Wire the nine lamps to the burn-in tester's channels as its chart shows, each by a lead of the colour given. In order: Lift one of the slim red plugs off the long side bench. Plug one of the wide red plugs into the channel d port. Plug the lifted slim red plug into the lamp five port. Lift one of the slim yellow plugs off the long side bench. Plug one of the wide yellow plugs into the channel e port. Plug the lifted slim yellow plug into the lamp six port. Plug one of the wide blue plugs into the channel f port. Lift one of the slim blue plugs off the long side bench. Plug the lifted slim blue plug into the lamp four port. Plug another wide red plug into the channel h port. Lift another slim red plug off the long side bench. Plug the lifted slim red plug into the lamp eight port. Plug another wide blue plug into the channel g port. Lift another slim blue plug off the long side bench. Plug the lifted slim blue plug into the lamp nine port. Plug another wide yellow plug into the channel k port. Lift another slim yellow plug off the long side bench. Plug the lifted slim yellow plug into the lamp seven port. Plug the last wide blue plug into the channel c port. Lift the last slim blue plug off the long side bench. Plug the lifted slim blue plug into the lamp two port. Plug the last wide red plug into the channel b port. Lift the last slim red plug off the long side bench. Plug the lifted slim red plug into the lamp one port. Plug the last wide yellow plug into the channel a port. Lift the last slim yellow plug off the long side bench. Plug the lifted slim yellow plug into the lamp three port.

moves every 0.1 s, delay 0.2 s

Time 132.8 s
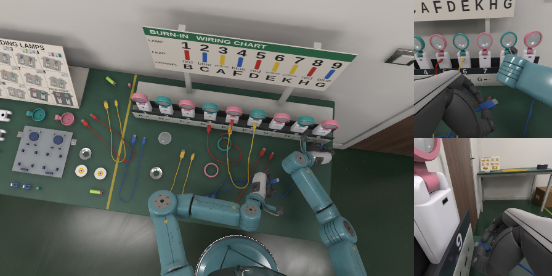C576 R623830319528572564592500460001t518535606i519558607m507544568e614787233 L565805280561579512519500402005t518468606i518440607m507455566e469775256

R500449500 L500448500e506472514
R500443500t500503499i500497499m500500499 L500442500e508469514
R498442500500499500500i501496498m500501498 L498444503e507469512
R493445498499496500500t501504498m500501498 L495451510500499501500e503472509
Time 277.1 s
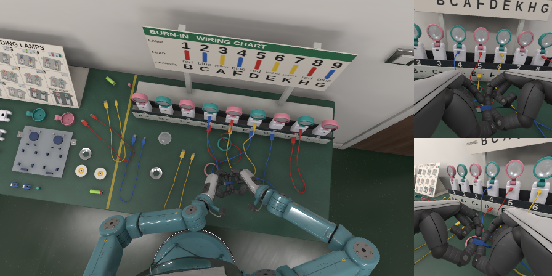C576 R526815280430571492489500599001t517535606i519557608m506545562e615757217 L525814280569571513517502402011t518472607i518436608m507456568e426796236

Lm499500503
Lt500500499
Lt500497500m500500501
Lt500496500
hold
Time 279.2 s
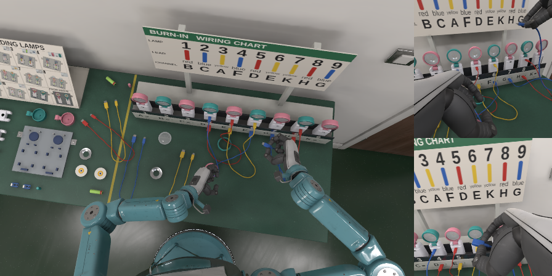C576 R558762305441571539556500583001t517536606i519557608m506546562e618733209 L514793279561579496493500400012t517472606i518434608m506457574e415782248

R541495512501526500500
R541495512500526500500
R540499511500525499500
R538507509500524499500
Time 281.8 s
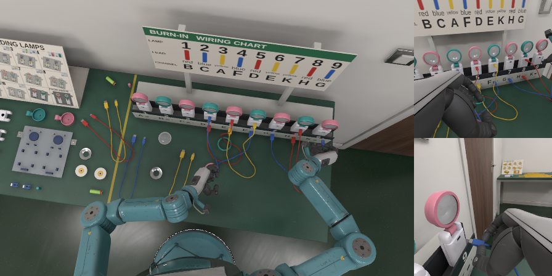C576 R616807315512573567598500482001t517536606i519557608m506546562e612760224 L514793279561579496493500400012t517472606i518434608m506457574e415782248

R500500508494503502500
hold
R500499501500501500500
hold
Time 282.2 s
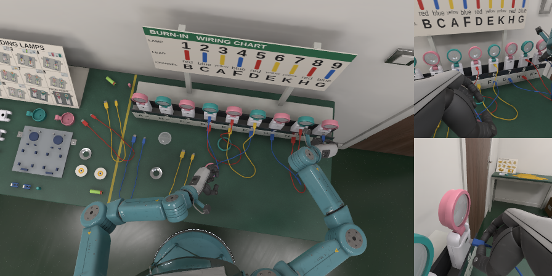C576 R616807319513581557597501476001t517536606i519557608m506546562e609763230 L514793279561579496493500400012t517472606i518434608m506457574e415782247

hold
hold
R501500500
R501500501
R501500502500500501500
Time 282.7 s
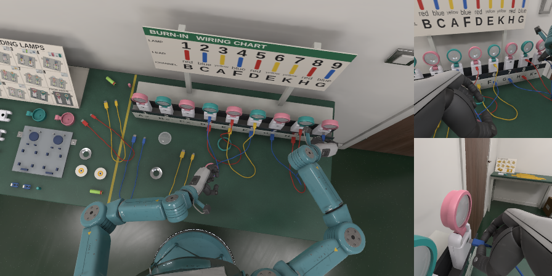C576 R616807320514581558597501476001t517536606i519557608m506546562e609763230 L514793279561579496493500400012t517472606i518434608m506457574e415782247

R500500502
R500500502
R500499502
R500499503
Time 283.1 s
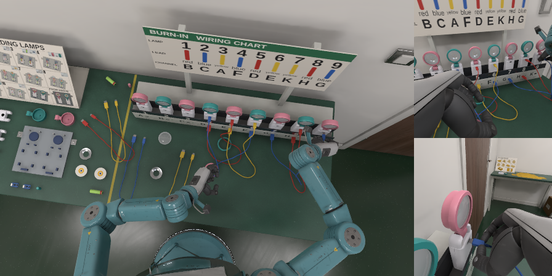C576 R616807320513581558597502476000t517536606i519557608m506546562e608764230 L514793279561579496493500400012t517472606i518434608m506457574e415782247

hold
R500500503
hold
hold
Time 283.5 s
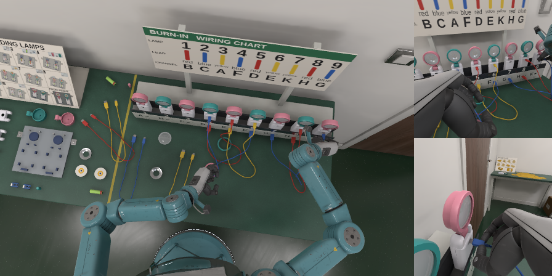C576 R616807320513581557597502476000t517536606i519557608m506546562e608764231 L514793279561579496493500400012t517472606i518434608m506457574e415782247

hold
R500499504499500502500
R500498505498500503500
R501498505498500503500
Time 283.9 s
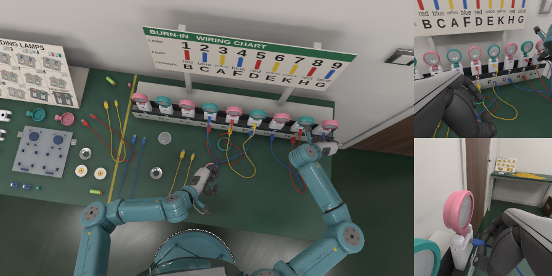C576 R616807321512581557597502476000t516536606i519557608m506546562e608764231 L514792279561579496493500400012t517472606i518434608m506457574e415782247

R501499506
hold
hold
hold
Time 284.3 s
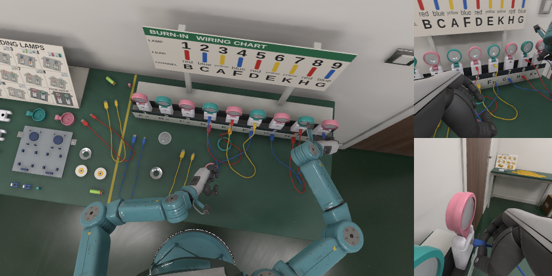C576 R616807321510583555597504475000t515536605i519557608m506546562e607764232 L514792279561579496493500400012t517472606i518434608m506457574e415782247

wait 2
R500500505502502502500
R500501505503503504500
R500501506
R501500506
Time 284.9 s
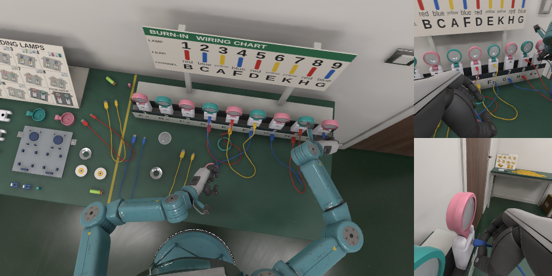C576 R616807321510582556596507474000t515536605i519557608m506546562e607764232 L514792279561579496493500400012t517472606i518434608m506457574e415782247

R501500507
R501500508
L500501501
hold
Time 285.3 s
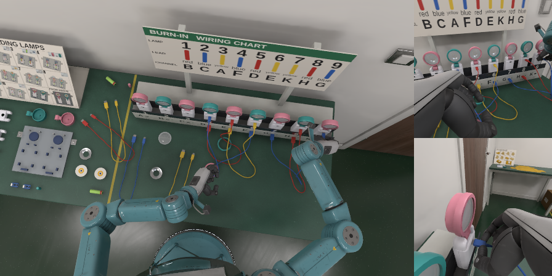C576 R616807322509582557596508473000t515536605i519557608m506546562e607764232 L514792279561579496493500400012t517472606i518434608m506457574e415782247

hold
hold
R500500503t507519489
R500500501t505514492i503485490
R500500501500500501500t502505498i501494497
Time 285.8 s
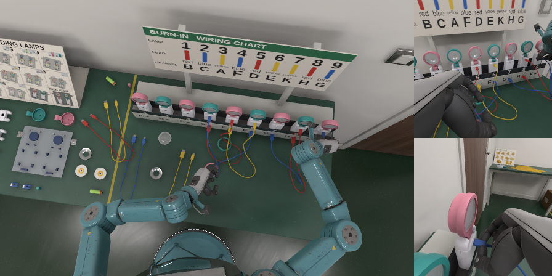C576 R616807323509582557596508473000t515536605i519557608m506546562e607764232 L514793279561579496493500400012t517472606i518434608m506457574e415782247

Rt499500500i500501500
Rt499499500
Rt500498500i500502500
Rt500497500i499502500
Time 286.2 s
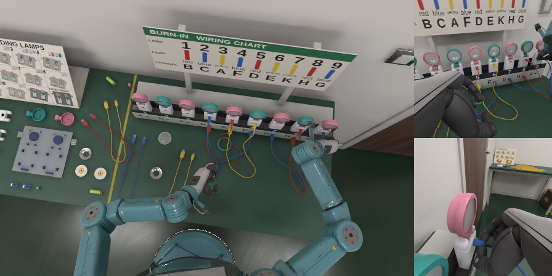C576 R616807322509582557596509473002t515535606i519558608m506546562e607764232 L514793279561579496493500400012t517472606i518434608m506457574e415782247

R500500500t500494500i499507499m500499502
Rt501493501i499508499m500498506
Rt502496501i500505500m500498507
Ri500501500m500499507
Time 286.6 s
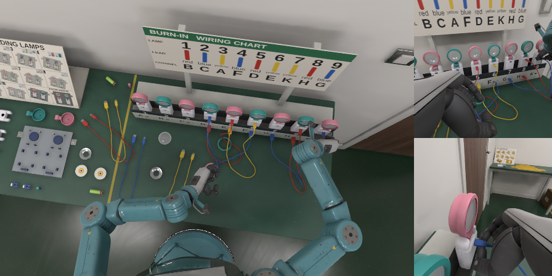C576 R616807323508582557596509473009t515531606i518563608m506545564e607764232 L514793279561579496493500400012t517472606i518434608m506457574e415782247

Rm500500506
hold
Rt501500500
Rm500500501
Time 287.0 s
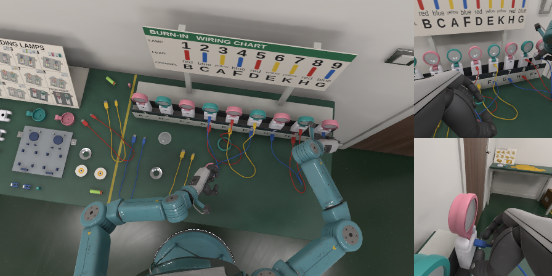C576 R616807323508582557596509473012t517528607i518566608m506543572e607764232 L514793279561579496493500400012t517472606i518434608m506457574e415782247

Rm500500501
hold
R500498499m500501502 L496503502500497500500
R500494496 L491508505500493500500
R499485491m500500501 L483516510500486500500
R498476487m500500499 L476522515500479500500t500503500i500497500
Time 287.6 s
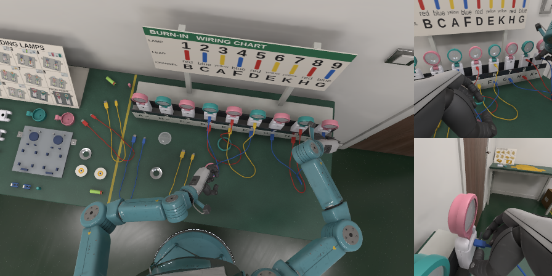C576 R616806322508582557596509473012t517528606i518566608m506544575e608764232 L513794280561579498496500400012t517472606i518434608m506457574e414783246

R498465487m500500499 L472526518500475501500e496515488
R498459489 L470528519500473501500e498514488
R499465494 L469529520500473500500e501515488
R500475498 L470530519500473500500e504515488
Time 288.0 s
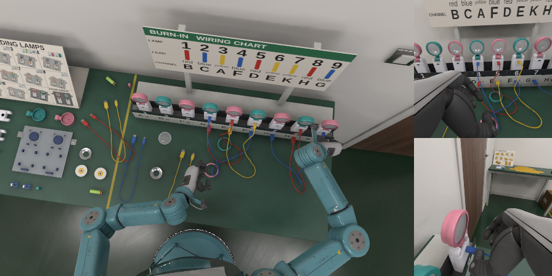C576 R616794317509581557596509473012t517528606i518566608m506544574e611757228 L503803287559579516527500404015t517474606i517432608m506456574e413789241

R500488500 L470530520500472501500e508513489
L471528520500472501500e511510491
L471528520500473501500
L472529519500474501500
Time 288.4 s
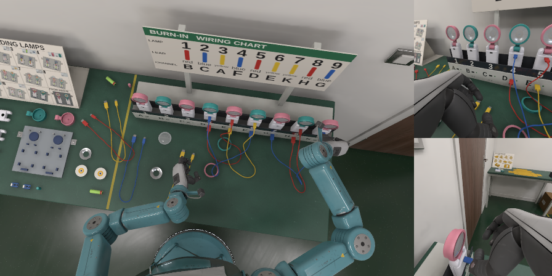C576 R615785316508582557596509473012t517528606i518566608m506544574e612756228 L491814295550579536559499419016t517475606i517431608m506456574e414794237

L477529516500479501500
L484526512500485500500
R500499500 L491520506500491500500
L497512502
